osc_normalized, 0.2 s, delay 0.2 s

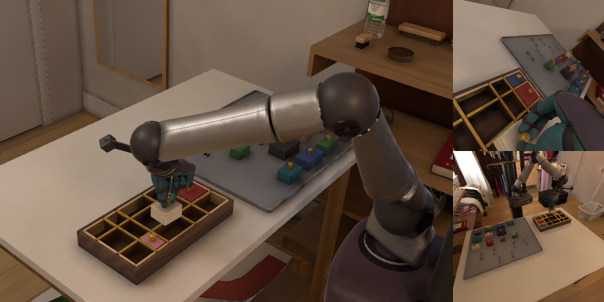R 513 163 129, 0 -1 -100, 23 -97 1, 7, tips 15 36 124, 23 58 125, 6 57 125, -10 41 59, -22 41 54. Base. Camera -55 990 880, 39 -75 -53, -87 -50 6

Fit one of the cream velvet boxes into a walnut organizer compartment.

[0.011, 0.103, -0.107, 0.000, 0.000, 0.000, 1.00, 0.000, 0.000, 0.000, 0.000, 0.000, 0.000, 0.000, 0.000, 0.000, 0.000, 0.000, 0.000, 0.000, 0.000, 0.000, 0.000, 0.000, 0.000]
